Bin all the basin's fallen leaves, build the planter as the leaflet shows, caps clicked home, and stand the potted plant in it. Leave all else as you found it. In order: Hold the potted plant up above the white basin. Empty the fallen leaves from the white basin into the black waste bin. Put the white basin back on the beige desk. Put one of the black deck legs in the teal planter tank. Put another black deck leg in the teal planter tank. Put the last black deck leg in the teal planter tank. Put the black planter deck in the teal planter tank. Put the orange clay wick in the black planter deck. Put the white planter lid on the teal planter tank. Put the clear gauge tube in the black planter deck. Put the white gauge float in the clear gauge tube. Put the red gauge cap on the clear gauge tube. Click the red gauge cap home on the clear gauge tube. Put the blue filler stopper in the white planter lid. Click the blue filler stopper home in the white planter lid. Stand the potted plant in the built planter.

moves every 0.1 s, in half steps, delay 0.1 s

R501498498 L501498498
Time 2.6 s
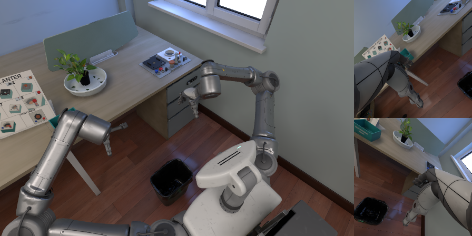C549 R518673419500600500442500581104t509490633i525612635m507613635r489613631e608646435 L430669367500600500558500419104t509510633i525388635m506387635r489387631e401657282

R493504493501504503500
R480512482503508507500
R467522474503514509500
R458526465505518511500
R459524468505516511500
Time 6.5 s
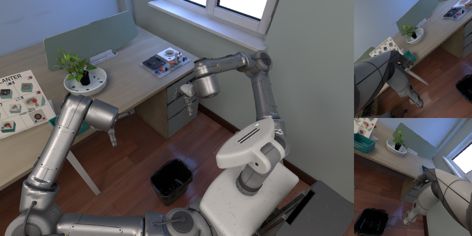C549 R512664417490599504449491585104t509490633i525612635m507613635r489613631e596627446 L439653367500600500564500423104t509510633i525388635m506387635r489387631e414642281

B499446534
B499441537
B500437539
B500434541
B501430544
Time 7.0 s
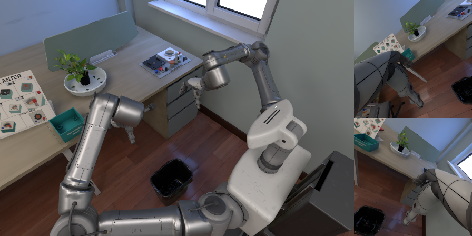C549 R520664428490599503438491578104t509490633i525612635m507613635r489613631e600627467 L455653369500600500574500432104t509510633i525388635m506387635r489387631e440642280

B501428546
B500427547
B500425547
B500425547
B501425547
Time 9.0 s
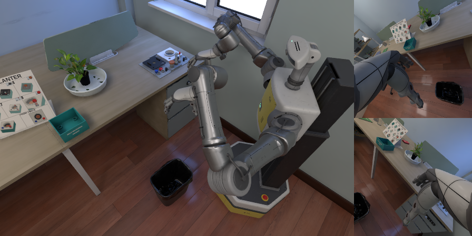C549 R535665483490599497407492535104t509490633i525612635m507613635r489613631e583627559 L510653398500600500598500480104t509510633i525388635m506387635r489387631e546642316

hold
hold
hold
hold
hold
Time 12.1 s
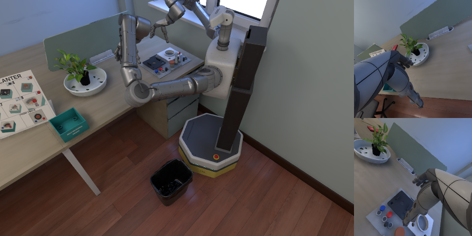C549 R472665578490599498411492546104t509490633i525612635m507613635r489613631e529627647 L437653497500600500595500468104t509510633i525388635m506387635r489387631e463642410

hold
hold
hold
hold
hold
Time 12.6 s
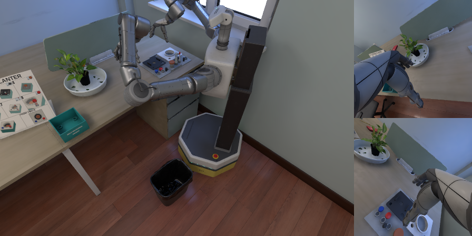C549 R472664578489599498412491546104t509490633i525612635m507613635r489613631e528627649 L436653497500600500595500468104t509510633i525388635m506387635r489387631e462642412

hold
hold
hold
hold
Lr499517501
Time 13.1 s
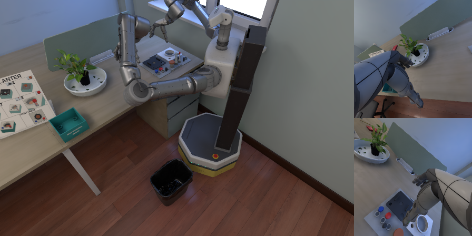C549 R471664578490599498412491546104t509490633i525612635m507613635r489613631e528627649 L436653497500600500595500468104t509510633i525388635m506387635r489387631e462642412

Lr499546491
Li501500500r500566460
Lr501551443
Lr502522451
hold
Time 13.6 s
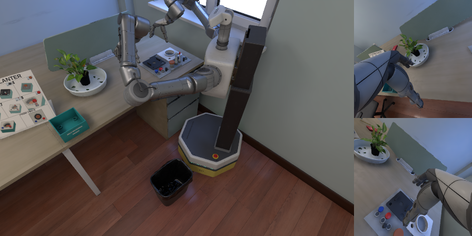C549 R471665578490599498412491546104t509490633i525612635m507613635r489613631e528627649 L436653497500600500595500468104t509510633i526388635m506387635r488457585e462642412

hold
hold
L501500502500498500500
L493506505502492499500
L483514511506484500500e495502508
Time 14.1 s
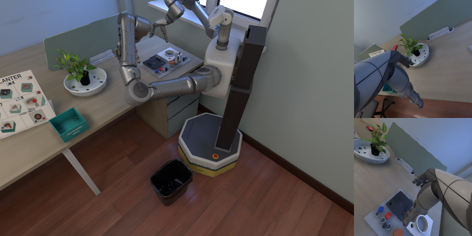C549 R471664578490599498412491546104t509490633i525612635m507613635r489613631e528627649 L436654498500600500595500469104t509510633i526388635m506387635r490456572e462642412

L472522517511474500500e493500511
L464532522513464501500e492496514
L453540524517454504500e490496519
L443548526520448507500e488498519
L435554525523442510500e487496522
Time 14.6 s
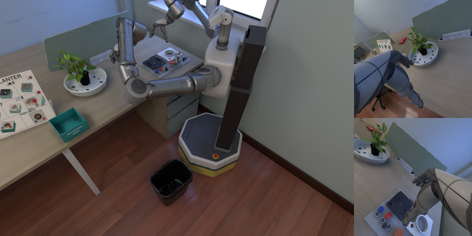C549 R471665578490599498412491546104t509490633i525612635m507613635r489613631e528627649 L426662503498599511600502500104t509510633i526388635m506387635r490456572e460641415

L429558521526440513500e486498525
L427560515530438518500e487498526
L424560509533440524500e487496526
L425560500533442530500e487494528
L428556495534446532500e487494528
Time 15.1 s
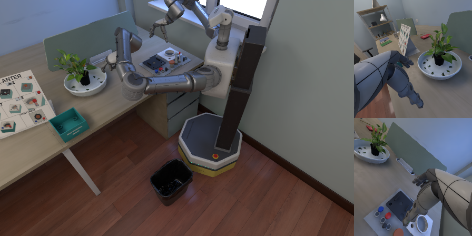C549 R471664578490599498412491546104t509490633i525612635m507613635r489613631e528627649 L405678508472591529584509553104t509510633i526388635m506387635r490456572e457640421

L433550491536452533500e488498526
L439542487535460536500e490494525
L448536481532466535500e491492527
L454530481532472533500e492490524
L461524483528478530500e491496522
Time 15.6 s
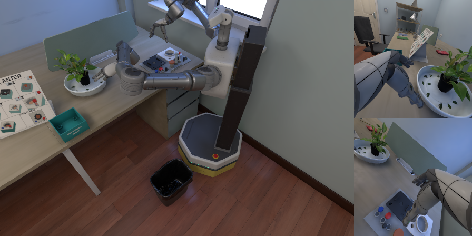C549 R471665578490599498412491546104t509490633i525612635m507613635r489613631e528627649 L387689505436567537555508583104t509510633i526388635m506387635r490456572e455638427

L470518483524484525500e493500515
L477514485520490520500e495498515
L484508487516492515500e496496512
L492504490511496511500e497498510
L498502494504498505500
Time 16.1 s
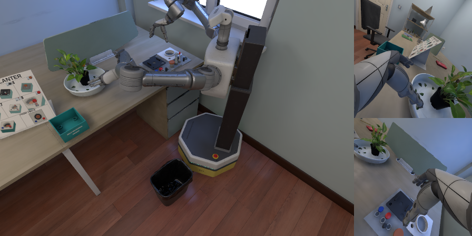C549 R471664578490599498412491546104t509490633i525612635m507613635r489613631e528627649 L379692501420546540545500589104t509510633i526388635m506387635r490456572e454636431

hold
hold
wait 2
L503496501
L504496500
hold
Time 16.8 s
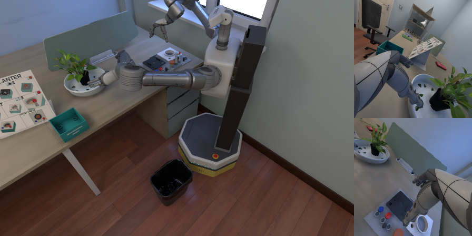C549 R471665578490599498412491546104t509490633i525612635m507613635r489613631e528627649 L378692501420544540545500589104t509510633i526388635m506387635r490456572e454636431

hold
hold
L504508509
L505522519
L504540533
L500550540501500502500
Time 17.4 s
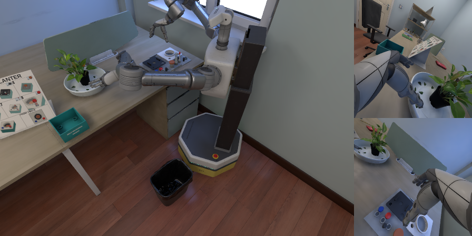C549 R471664578489599498412491546104t509490633i525612635m507613635r489613631e528627649 L379696504420544540545500590104t509510633i526388635m506387635r490456572e452637433

L494550545
L488544543
L489528532
L494516519
L499506509
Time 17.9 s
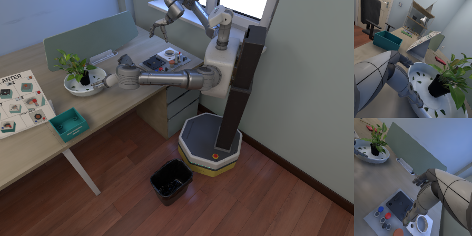C549 R471665578490599498412492546104t509490633i525612635m507613635r489613631e528627649 L376707514419544540545500590104t509510633i526388635m506387635r490456572e447646445

hold
hold
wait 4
L486498509
L467498521
L450498532
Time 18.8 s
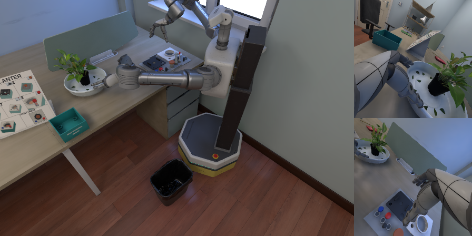C549 R471664578489599498412491546104t509490633i525612635m507613635r489613631e528627649 L375707515419544540545500589104t509510633i526388635m506387635r490456572e447647447

L438498534
L436504535
L439512532
L448516526
L453516524
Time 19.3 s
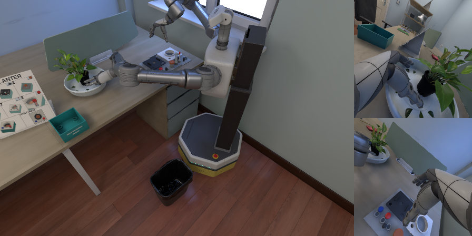C549 R471665578489599498412491546104t509490633i525612635m507613635r489613631e528627649 L359709524419544540545500590104t509510633i526388635m506387635r490456572e445652458

L453514524
L453510524
L453506522
L455500521
L462498519
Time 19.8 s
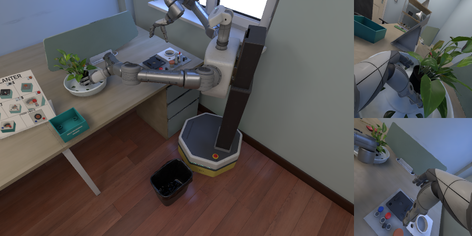C549 R471665578489599498412491546104t509490633i525612635m507613635r489613631e528627649 L346713530419544540545500590104t509510633i526388635m506387635r490456572e444659469

L473498514e503510548
L486498508
hold
hold
hold
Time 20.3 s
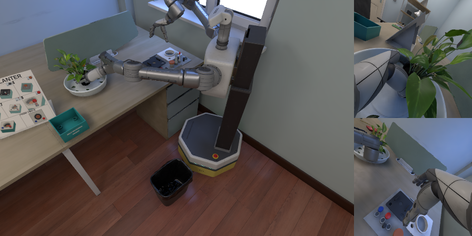C549 R471665579489599498412491546104t509490633i525612635m507613635r489613631e528627649 L339713534419544540545500589104t509510633i526388635m506387635r490456572e445661477

hold
Lt501496501i500502501m500502500
Lt501493501i500506501m500505500
Li500505500
Lt501496500i500498499m500505500
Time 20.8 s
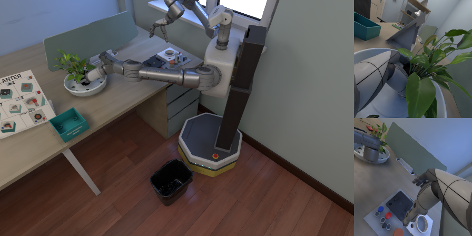C549 R471665579490599498412491546104t509490633i525612635m507613635r489613631e528627649 L339713534419544540545500589100t509506634i526391636m506389635r490456572e445661477

Lt501497500i500493498m500505500
Lt501497500m500505500
Lt501496500m500505500
Lm500505500
Lt501497500m500505500
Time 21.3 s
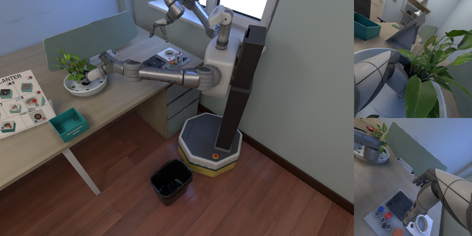C549 R471665579490599498412492546104t509490633i525612635m507613635r489613631e528627649 L339713534419544540545500589090t510500634i526390636m506397635r490456572e445661477

Lt501496500m500505500
Lm500505500
Lt501496500m500505500
Lt500501500m501505500
Lm501505500
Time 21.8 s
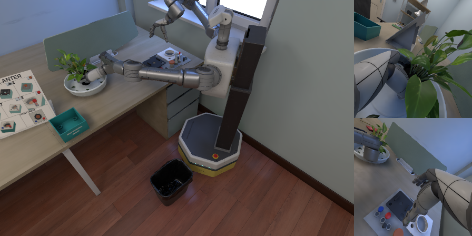C549 R471665579490599498412491546104t509490633i525612635m507613635r489613631e528627649 L339713534419544540545500589082t511495634i526389635m506405635r490456572e445661477

Lm500505500
Lt500497500i500499500m500501500
Lt500490500i500503501m500503499r500500498
Lt501483500i500507502m500506499r500500497
Lt500483500i500508502m500508499r500500497
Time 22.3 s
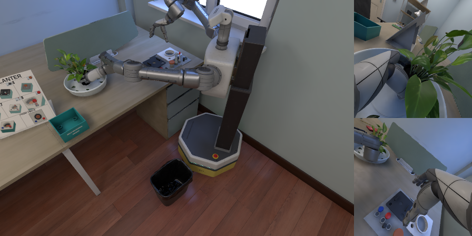C549 R471665578490599498412491546104t509490633i525612635m507613635r489613631e528627649 L339713534419544540545500589080t511495634i526389635m507408635r490456571e445661477

Lt500485499i500506501m500511498r500500497
Lt500485499m500513498r500500497
Lt500484499r500500497
Lt500484499m499514498r500500497
Lt500484499r500499497
Lt500484499r500499497
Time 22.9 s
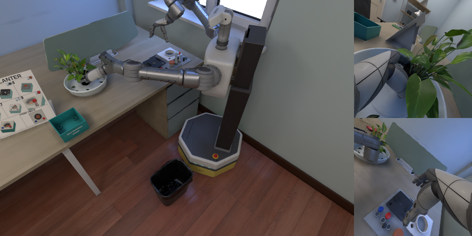C549 R471665579490599498412491546104t509490633i525612635m507613635r489613631e528627649 L339713534419544540545500589072t512491634i525398637m507407635r490456565e445661477

Lt499485499m500514498r500499497
Lt499485499
L504496499t499485499r499499498
Lt499485499
Lt499485499r500498499
L501496497t499485499
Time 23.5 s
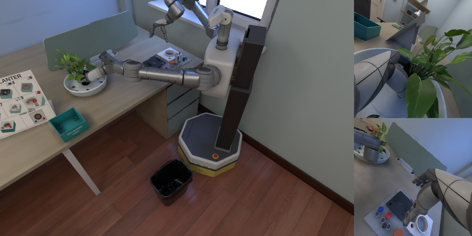C549 R471665579490599498412492546104t509490633i525612635m507613635r489613631e528627649 L340713534419544540545500589072t512491634i525398637m507407635r489454561e445661477

L503486497t499485499
L506470498t498485499
L509448496t498485499
L512426493t498485499
L521410488t498485499
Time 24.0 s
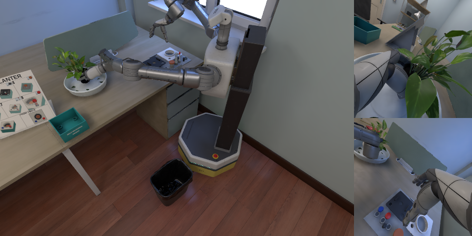C549 R471665579490599498412492546104t509490633i525612635m507613635r489613631e528627649 L340706533419544540545500589072t512491634i525398637m506407635r489453560e445657475

L533410479500502500500t498485499
L547422467500508500500t498485499
L566440454500512500500t498485499
L579458444500514500500t497485499
L585474438500516500500t497485499
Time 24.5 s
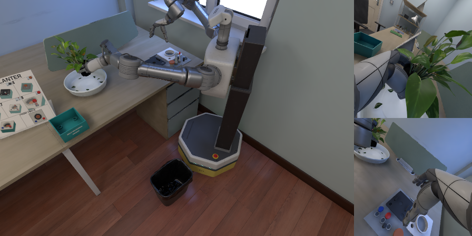C549 R471665578490599498411492546104t509490633i525612635m507613635r489613631e528627649 L352687526422543545550500587072t512491634i525398637m506407635r489453560e446641459

L587484437500518500500t497485499
L588490433500518500500t497484499
L587492431500516500500t497484499i500499500e542476401
L586494429501514497500t497485499
L585496429499514498500t497485499
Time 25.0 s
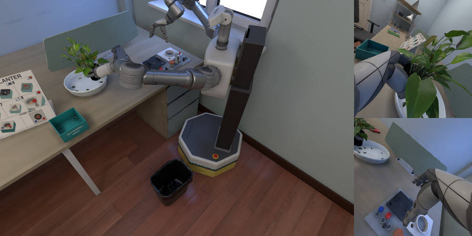C549 R471665578490599498411492546104t509490633i525612635m507613635r489613631e528627649 L375683509429543556562501579073t512491634i525397637m506407635r489453560e455632430

L582498428500514500500t496485499i500501500
L584500428500514500500t496485499
L584500428499514498500t496485499e572498407
L577502432499514498500t496486499i500502501m501513499e574494419
L569502440500512500500t496486499
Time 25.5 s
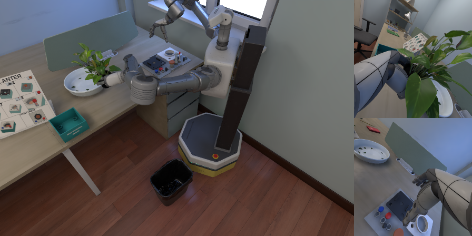C549 R471664578490599498411492546104t509490633i525612635m507613635r489613631e528627649 L397683490436543564571500571073t512491634i525397637m506407635r489453560e471630405

L553500454500508500500t496485499i500503501m501513498
L535498469500506500500t496484499
L520498484t496484499
Lt496483499m500511498
Lt496483499
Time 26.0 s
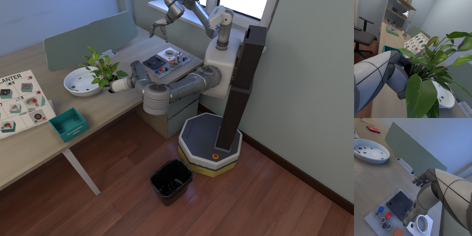C549 R471665578490599498412492546104t509490633i525612635m507613635r489613631e528627649 L407684481440543567575500566073t511493634i526397638m508409636r489453560e485631392

Lt496483499
Lt496483499
Lt496483499
Lt496483499
Lt496483499
Lt496483499
Lt496483499
Lt496483499m499511498
Lt496483499
Lt496483499
Lt496483499m500511498 B497503506
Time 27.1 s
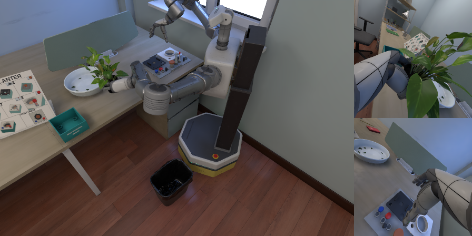C549 R471665578490599498412491546104t509490633i525612635m507613635r489613631e528627649 L407684481440543567575500566073t511493634i526397638m507409636r489453560e485631392

Lt496483498 B492508516
Lt496483498 B486514528
L506496494t496483499i500502500 B481519539
Lt496483499 B476524550
Lt495483499 B471528559
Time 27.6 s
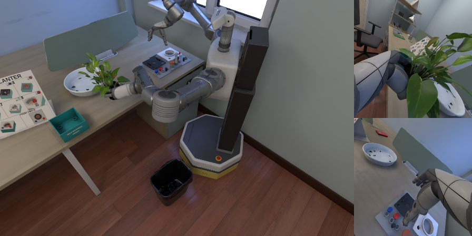C549 R470665564490599497408492539104t509490633i525612635m507613635r489613631e521627638 L413684463435543562569500572074t511493634i526397638m507409636r489453560e498631378

Lt496481499 B466531567
Lt496481499m500509499 B463534572
Lt496481499 B461536577
Lt496481499 B460537580
Lt496481499i500499500 B459537581
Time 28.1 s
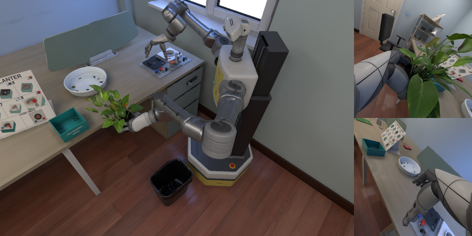C549 R474664514491599495402492515104t509490633i525612635m507613635r489613631e505627599 L443684402422543545550500587073t511494634i526399638m507410636r489453560e546631341

Lt496481499 B459537580
Lt496481498m500509498 B461535577
L501496504500500500500t495482499i500502500 B464533572
Lt495483499m500511498 B467531566
Lt495484499m500512498 B471527558
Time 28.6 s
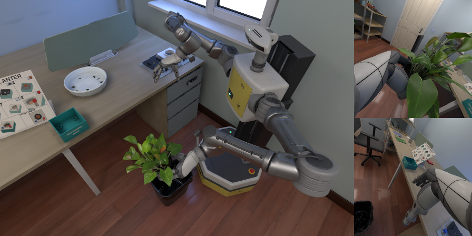C549 R493664460492599493401491487104t509490633i525612635m507613635r489613631e498627551 L495684344412543521524500597073t512492634i526397637m507408636r489453560e611631315

L501496502t495485499m500513498 B476523549
Lt495485499 B481518539
Lt494485499 B487513527
Lt494484499 B493507515
Lt494484499
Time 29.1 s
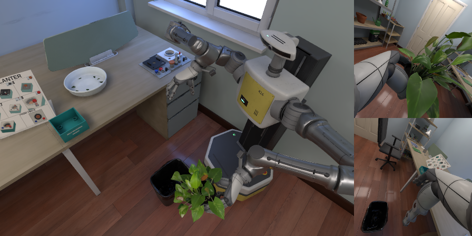C549 R511664432493599492405491471104t509490633i525612635m507613635r489613631e501628523 L532684318410543507507500600072t512492634i525399638m507408636r489453560e651631309

Lt494484499
Lt494484499
Lt494484498
Lt494484498i501500500
Lt494484498
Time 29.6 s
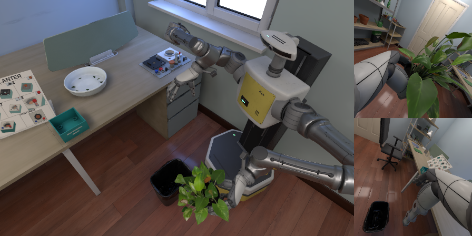C549 R511665431494599491405492470104t509490633i525612635m507613635r489613631e501627521 L534684317410543506506500600072t512492634i525399638m507408636r489453560e653631309

Lt494485499
Lt494485499
Lt494485499
Lt494484499
Lt493484499 E499500
Lt493484499 E484503
Lt493484499 E456507
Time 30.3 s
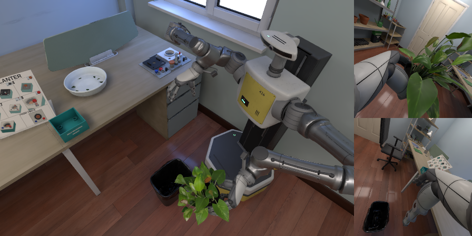C549 R511665431494599491405491470104t509490633i525612635m507613635r489613631e501627521 L534684317410543506506500600072t512492634i526398637m507408636r489453560e653631309

Lt493484499 E422513
Lt493484498 E394517
Lt493484498 E383519
Lt493484498 E390518
Lt493485499 E416513
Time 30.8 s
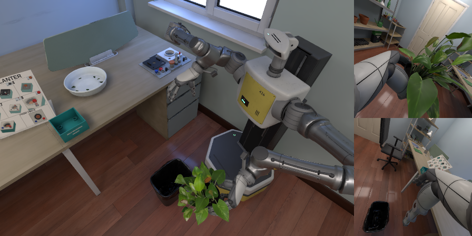C549 R511665431494599491405491470104t509490633i525612635m507613635r489613631e501627521 L534684317410543506506500600072t512492634i526398637m507408636r489453560e653631309

Lt493485499
Lt493485499
Lt493484499
Lt493484499
Lt493484499i499500500
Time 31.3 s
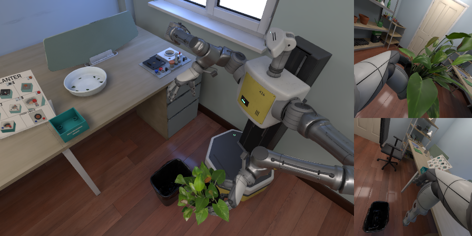C549 R511665431494599491405491470104t509490633i525612635m507613635r489613631e501627521 L534684317410543506506500600072t512492634i526398637m507408636r489453560e653631309

Lt493484498
Lt493484498
Lt493484498
R504502501497502495500 Lt493485499
R511510501492504484500 Lt493485499i501501500
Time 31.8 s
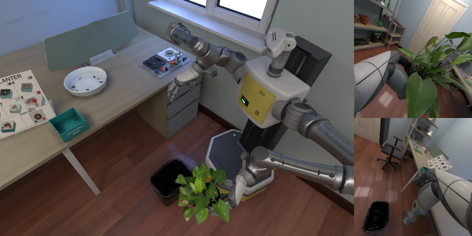C549 R511665431494599491405491470104t509490633i525612635m507613635r489613631e501627521 L534684317410543506506500600072t512492634i525398637m507408636r489453560e653631309

R518520499486508471500e497520519 Lt492485499
R526524497478514456500e497528528 Lt492484499i501500500
R536524495472522441500e495540536 Lt493485498i499501500m501512498
R541516491466530428500e496550547 Lt493485498
R543504489461540415500e501556551 Lt493485498
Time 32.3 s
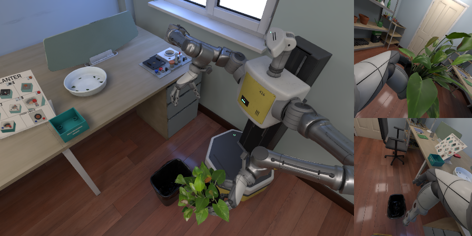C549 R518669429523594476404518479104t509490633i525612635m507613635r489613631e500633526 L534684317410543506506500600072t512492634i526399637m507408636r489453560e653631309

R533484485459552401500e504560563 Lt493485499
R519462485458564387500e510564570 Lt493485499
R490440484459574376500e517560572 Lt493485499
R450426491460584366500e524562576 Lt493485499
R402418503461592355500e533558578 Lt493485499
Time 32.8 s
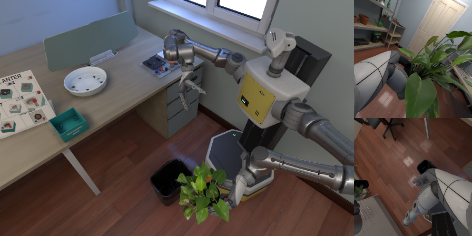C549 R526661423559533426451587500104t509490633i525612635m507613635r489613631e503647542 L534684317410543506506500600072t512492634i525400637m508408636r489453560e653631309

R353424525464598348500 Lt493485499
R311442550467602343500 Lt493485499
R280474581464602342500 Lt493485499
R262512617460602343500 Lt493484499
R261550653457604346500 Lt493484499
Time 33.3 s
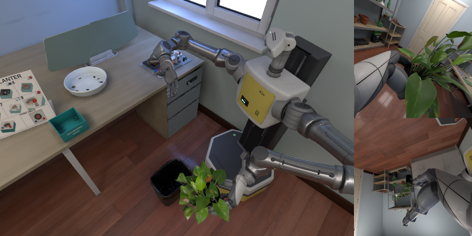C549 R481643430469475408564566461104t509490633i525612635m506613635r489613631e513659562 L534684317410543506506500600072t512492634i525400637m508408636r489453560e653631309

R282582682455602355500 Lt493485499
R312608703451602364500 Lt493485499
R352624713451600378500 Lt493485499
R390628716453598393500 Lt493485499
R428622705457592408500 Lt493485499
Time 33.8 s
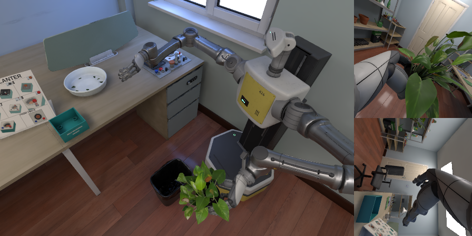C549 R423671485415547475504459409104t509490633i525612635m506613635r489613631e530659579 L534683317410543506506500600072t512492634i525400637m508408636r489453560e653631309

R459612689463586423500 Lt493485499
R484598664467576436500e528490519 Lt493485499
R501578634475566451500 Lt494485499
R509562605481552461500 Lt494485499
R511540574487538474500 Lt494485499
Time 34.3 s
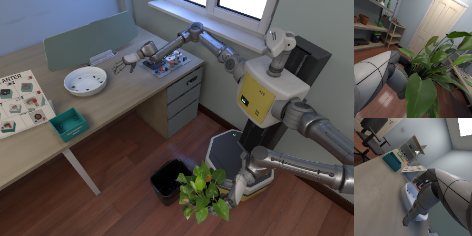C549 R416698527448585499429456445104t509490633i525612635m506613635r489613631e537655584 L534683317410543506506500600072t512492634i525400637m508408636r489453560e653631309

R509522543492524486500 Lt494485499
R505508517 Lt494485499m499512498
R503500503 Lt494485499
Lt494485499
Lt494484498i500501500m500513498
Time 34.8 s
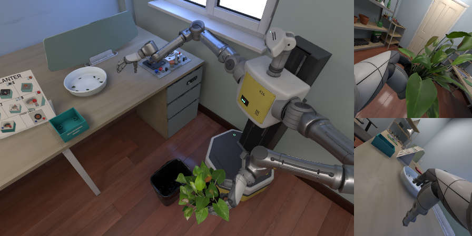C549 R418704537459591502415463462104t509490633i525612635m506613635r489613631e538653585 L534683317410543506506500600072t512492634i525400637m507408636r489453560e653631309

Lt494484498
Lt494484498
Lt494483498m500514497
R504496499 Lt494483498
Lt494483499
Lt493484499
R504498499 Lt493484499
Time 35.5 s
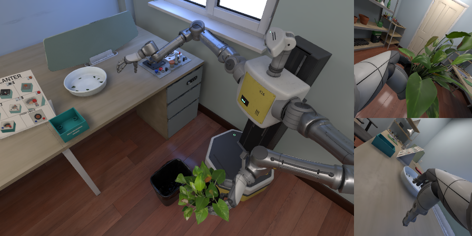C549 R418704537459591502415463462104t509490633i525612635m506613635r489613631e539653585 L534683317410543506506500600071t512491634i525401637m507408635r489453560e653631309

Lt494484499m500513498
R495496497499504498500t500503501i500497501m500497500r500497500 Lt494483498
R477496492497508497500t501506501i500494501m500493500r500493500 Lt494483498
R452494482495516495500t501509500i500491500m500490500r500490500 Lt494484498
R427492474492524494500t502510500i500490500m500489500r500490500 Lt493484498
